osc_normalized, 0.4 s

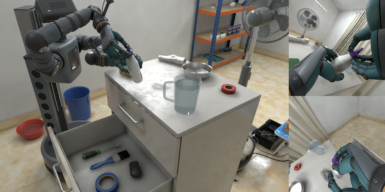R 485 -264 628, 78 12 -61, -3 -97 -23, 22, tips 15 29 124, 21 66 125, 4 66 125, -12 60 122, -28 62 109. L 496 -242 555, 70 -69 -21, -72 -64 -28, 58, tips 15 -10 124, 21 -83 125, 4 -83 125, -12 -84 122, -28 -85 109. Camera 663 -1097 929, -12 85 -52, 99 13 0

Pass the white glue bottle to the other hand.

[0.000, 0.000, 0.000, 0.000, 0.000, 0.000, 0.86, 0.000, 0.000, 0.000, 0.000, 0.000, 0.000, 0.000, 0.000, 0.000, 0.000, 0.000, 0.000, 0.000, 0.000, 0.000, 0.029, -0.023, -0.012, -0.008, -0.002, 0.011, -0.21, 0.000, 0.000, 0.000, 0.000, 0.000, 0.000, 0.000, 0.000, 0.000, 0.000, 0.000, 0.000, 0.000, 0.000, 0.000]
